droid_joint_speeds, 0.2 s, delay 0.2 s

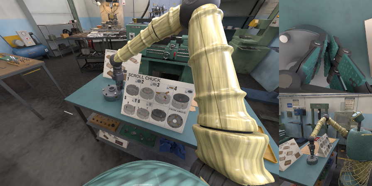R joints 133 18 34 97 -45 -55 -60, 775 -97 84, 1 1 -100, -97 -24 -1, 7. Torso joints 556. Base. Head -20 40. Camera 130 -30 554, 72 -27 -64, -35 -94 0

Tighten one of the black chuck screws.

[0.15, -0.29, -0.34, 0.01, 0.49, 0.19, 1.31, 0.94, 0.000, 0.000, 0.000, 0.00, 0.00, 0.00]
